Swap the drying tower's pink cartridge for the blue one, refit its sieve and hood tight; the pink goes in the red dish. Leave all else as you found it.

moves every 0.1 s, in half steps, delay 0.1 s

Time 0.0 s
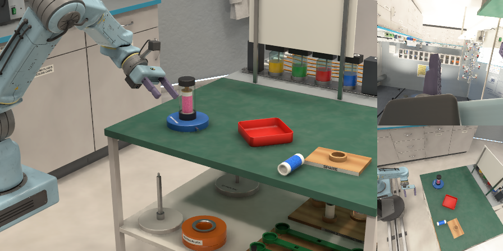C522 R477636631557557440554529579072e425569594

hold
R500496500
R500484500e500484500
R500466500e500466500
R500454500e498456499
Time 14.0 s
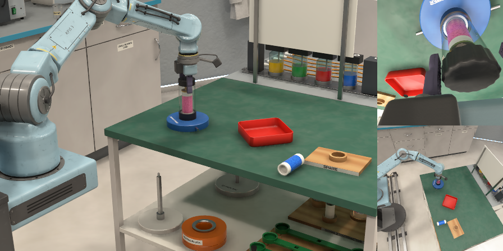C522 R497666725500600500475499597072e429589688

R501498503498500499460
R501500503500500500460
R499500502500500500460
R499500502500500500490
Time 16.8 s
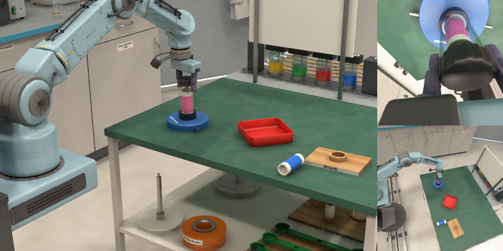C522 R490665737500600500574501433053e448582676

R497500472498382499500
R503500473498384499500
R509500473498388499500
R513500475499388497500
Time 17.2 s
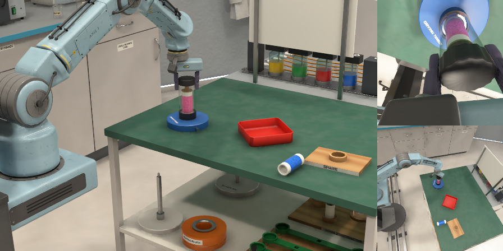C522 R488665731499600500599501514053e452576669

R518500479501394498500
R521500481501394498500
R523500486501398498500
R526498489501398498500
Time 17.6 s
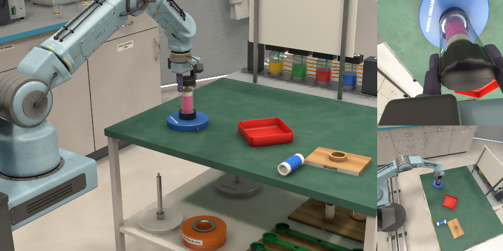C522 R491665727499600500558500581053e459575663

R527496494501400498500
R528496497501400498500
R524494499501412498500e533522479
R519494502501434498500e529520484
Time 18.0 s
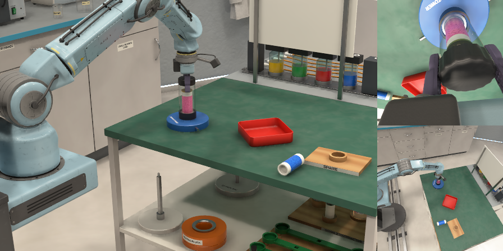C522 R495665726500600500487500599053e465578659

R513492501500460500500
R507492499500482500500
hold
hold
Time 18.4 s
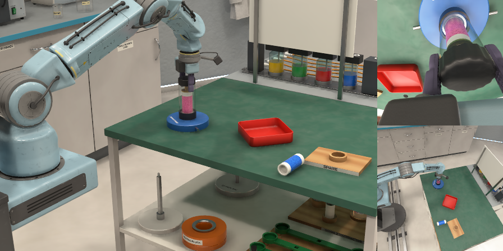C522 R497665727500600500461500592053e469581657

R503492497501502498514
hold
R503494499500502500500
hold
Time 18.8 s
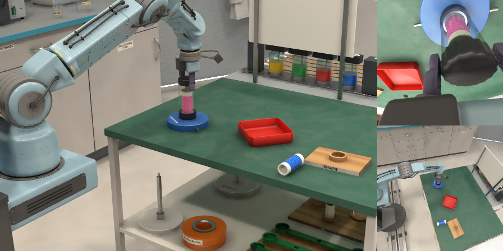C522 R498663726500600500462500592068e469581657

R498504499500502500500
R499500493500508500500
R496500490500524500500
R489500489500552500500
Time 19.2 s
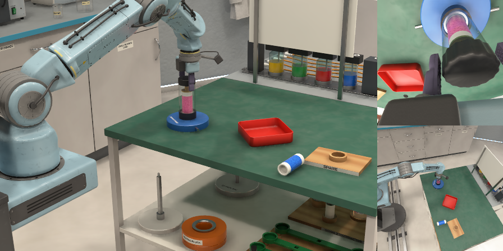C522 R498664725500600500466500594067e469580657

R480500491500576500500e475474507
R473500497500590500500e464472517
R472500505500596500500e463476521
R473500512500602500500
